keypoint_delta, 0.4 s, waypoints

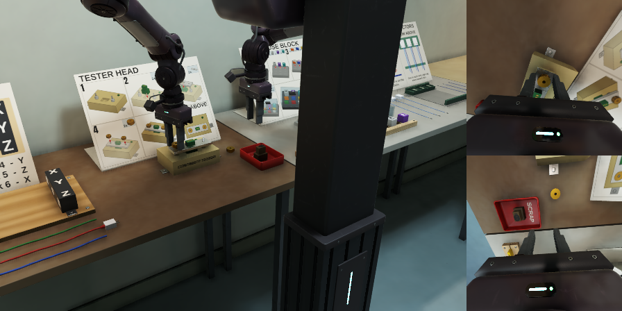R 62 485 1262, 0 100 0, -55 0 84, 38. L -178 521 1147, 0 100 0, -76 0 64, 35. Base. Camera 602, -1 44 90, 100 1 0

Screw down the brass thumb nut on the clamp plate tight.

R500500500 L501499502484500467519500531 B500500500
